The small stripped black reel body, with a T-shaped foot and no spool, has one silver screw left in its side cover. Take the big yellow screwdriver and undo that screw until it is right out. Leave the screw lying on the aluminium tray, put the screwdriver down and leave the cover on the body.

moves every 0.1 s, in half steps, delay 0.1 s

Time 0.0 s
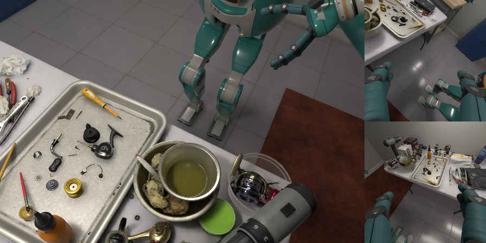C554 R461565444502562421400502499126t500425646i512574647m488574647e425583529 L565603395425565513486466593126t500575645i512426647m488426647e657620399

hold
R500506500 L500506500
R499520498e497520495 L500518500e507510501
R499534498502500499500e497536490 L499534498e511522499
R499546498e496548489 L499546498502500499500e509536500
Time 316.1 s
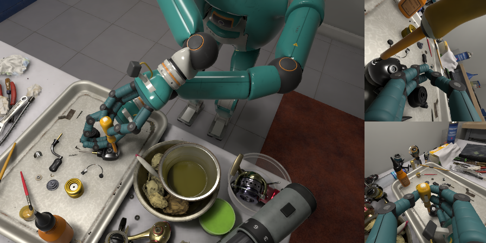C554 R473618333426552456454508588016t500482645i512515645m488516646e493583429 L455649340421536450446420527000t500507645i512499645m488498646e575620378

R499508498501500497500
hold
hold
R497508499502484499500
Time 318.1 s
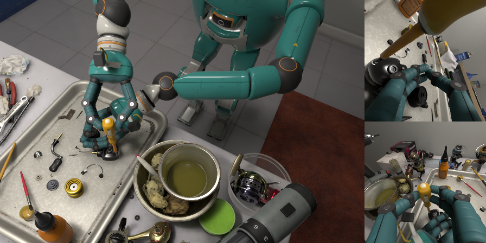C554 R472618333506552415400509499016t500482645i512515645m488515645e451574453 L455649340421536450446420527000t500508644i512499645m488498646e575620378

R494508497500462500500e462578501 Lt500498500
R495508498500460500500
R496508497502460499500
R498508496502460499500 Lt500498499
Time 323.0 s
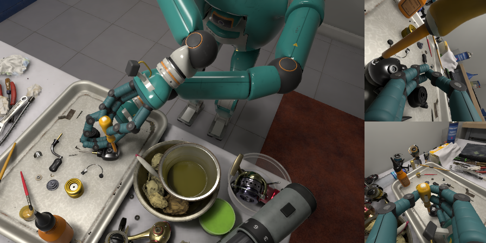C554 R473618333427553457454508588016t500482645i512515645m488515646e494583429 L455649340421536450446420526000t500508644i512500645m488498646e575620378

R500506500
R499506498
R499506498i500479491m500485495
R499508498 Lt500498500
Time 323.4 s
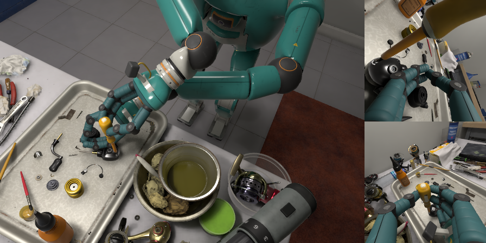C554 R472618333427553457454508588016t500482645i512515645m488515646e494584429 L455649340421536450446420527000t500508644i512500645m488498646e575620378

hold
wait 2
R497508499501484497500
R496508502501468497500
R495508503502460499500
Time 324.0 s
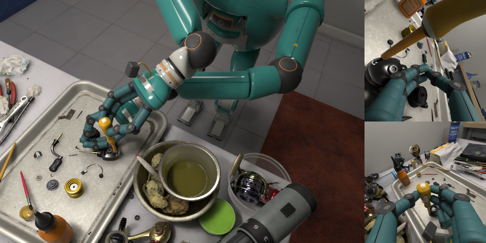C554 R472618333429553454450508586016t500482645i512515646m488516646e490582430 L455649340421536450446420527000t500508645i512500645m488498646e575620378

R496508502502460499500e432464535
R496508502502460499500e436470537
R496508502502460499500
R494508501502460499500
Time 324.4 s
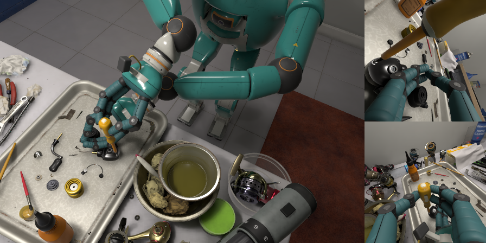C554 R472618333445553435427508568016t500482645i512515646m488515646e475573438 L455649340421536450446420527000t500508645i512499645m488498646e575620378

R496508500502460499500
R496508500502460499500
R496508500502460499500
R494508501502460499500
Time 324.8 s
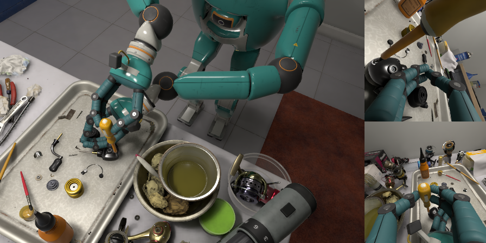C554 R472618333467553422410508544016t500482645i512515646m488515646e463572445 L455649340421536450446420527000t500508645i512499645m488498646e575620378

R496508500502460499500
R496510500502460499500e467508523
R495510498502460499500
R495510498502460499500
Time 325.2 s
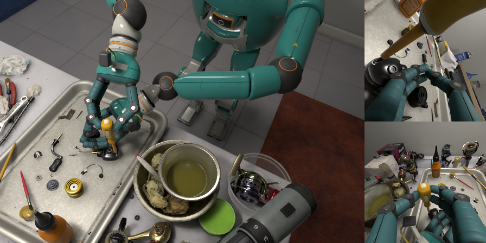C554 R472618333491553416402508516016t500482645i512515646m488515646e454573451 L455649340421536450446420527000t500508645i512499645m488498646e575620378

R496510497500462500500e464546509
R496510497500462500500e461568503
R495508498502460499500
R495508498502460499500
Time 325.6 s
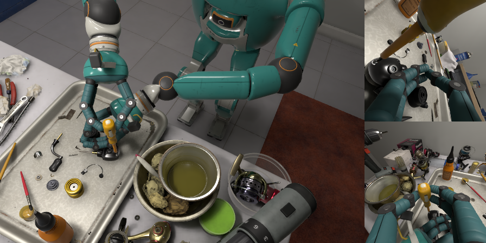C554 R472618332515553417401508487016t500482645i512515646m488515646e447582454 L455649340421536450446420527000t500508645i512499645m488498646e575620378

R496508497500460500500
R499508498500460500500
R499508498500460500500
R500508496500460500500
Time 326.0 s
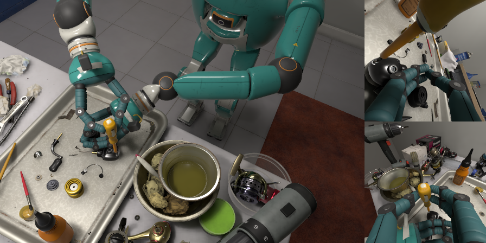C554 R472618333539553425409508459016t500482645i512515646m488515646e445595450 L455649340421536450446420527000t500508645i512499645m488498646e575620378

R500508496500462500500
R502508499502476499500
hold
hold
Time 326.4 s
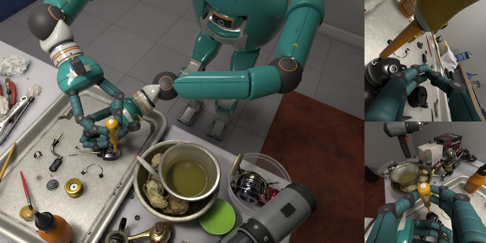C554 R472618333556553436422508438016t500482645i512515646m488516646e454600442 L455649340421536450446420526000t500508645i512499645m488498646e575620378

hold
R499496498
R499484498
R500474500498500501500
